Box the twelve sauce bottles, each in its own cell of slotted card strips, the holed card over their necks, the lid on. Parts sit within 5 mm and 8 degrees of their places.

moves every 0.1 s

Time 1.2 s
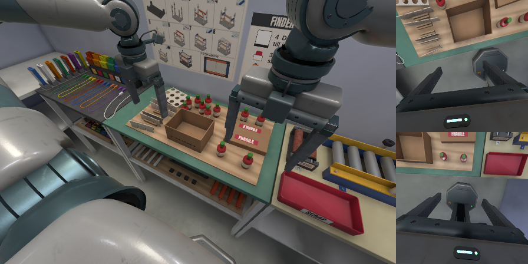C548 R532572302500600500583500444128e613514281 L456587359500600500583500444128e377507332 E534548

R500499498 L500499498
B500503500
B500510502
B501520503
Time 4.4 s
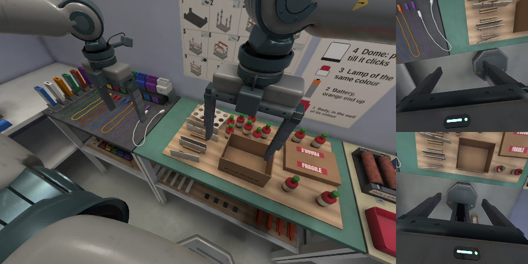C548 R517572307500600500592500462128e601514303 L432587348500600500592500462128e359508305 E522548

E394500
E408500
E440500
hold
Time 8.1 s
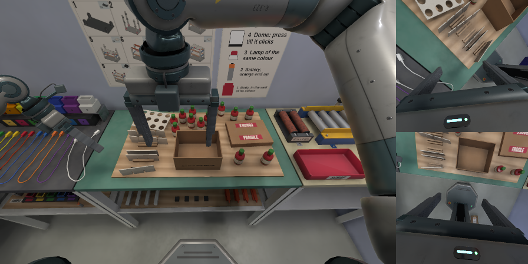C548 R488572309500600500600500500128e567514337 L400619344538593501575470441128e338570268 E500548

L540508535506524502500e524510557
L540505534506524504500e525504556
L539502533506524505500e527499556
L537499532506524506500e528493554
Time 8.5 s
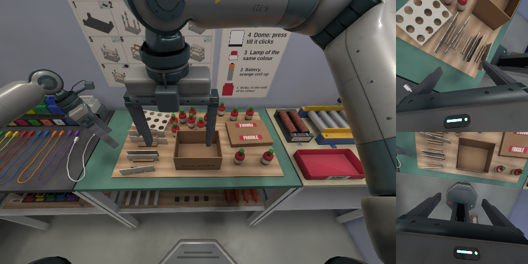C548 R488572309500600500600500500128e567514336 L412622355535594496557476421128e346572285 E500548

L535496531506524507500e530489553
L533493529506523508500e530486549
L530492528506522509500e530481546
L527490526506520509500e529477542
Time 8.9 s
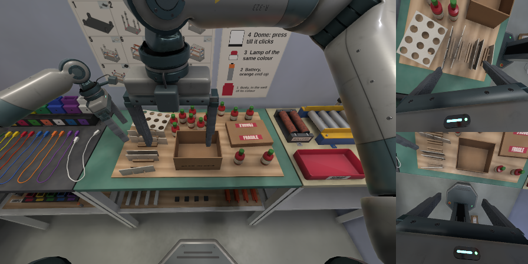C548 R488572309500600500600500500128e567514336 L423621364526596494536485408128e355568301 E500548

L524488525506519509500e529475539
L521487523505518509500e528475535
L518486521505516510500e527476531
L515486519505514510500e525477527
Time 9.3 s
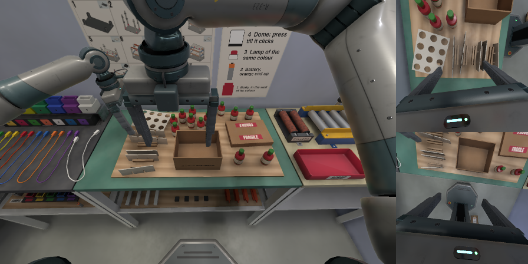C548 R487572309500600500600500500128e567514336 L429617372515599495518493402128e363560312 E500548

L512486517504513509500e523478523
L510487515504511508500e521479520
L508488513503510507500e518483516
L507489510503508506500e516486514
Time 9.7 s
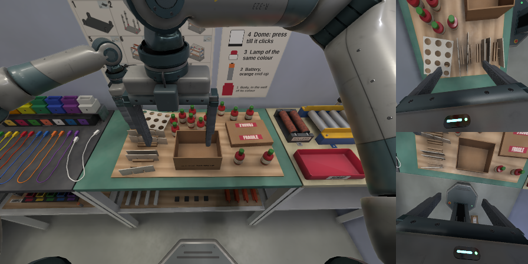C548 R487572309500600500600500500128e566514336 L433613378505600498505498400128e370553318 E500548

L506491508502506505500e514488511
L504493505502504504500
L503495503501503503500
hold
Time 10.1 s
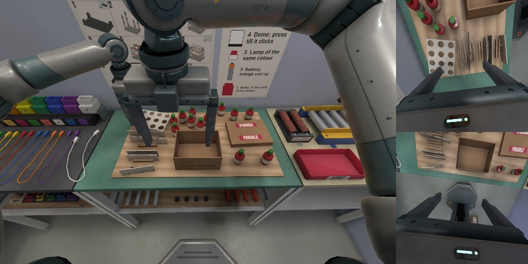C548 R487572309500600500600500500128e566514336 L434611380501600500499500400128e373550321 E500548

hold
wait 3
L501498498
L501497498
hold
